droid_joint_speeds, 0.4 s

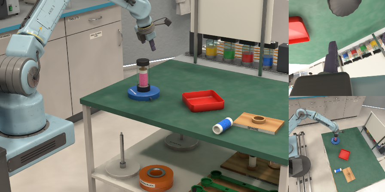R joints -19 50 -38 81 37 46 156, 736 -14 219, 41 1 -91, 36 92 17, 72. Torso joints 556. Base. Camera -799 -1170 762, 73 57 -37, 61 -79 -2

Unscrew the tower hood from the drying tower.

[-0.05, 0.10, -0.12, -0.11, -0.22, 0.36, 0.20, 0.00, 0.000, 0.000, 0.000, 0.000]
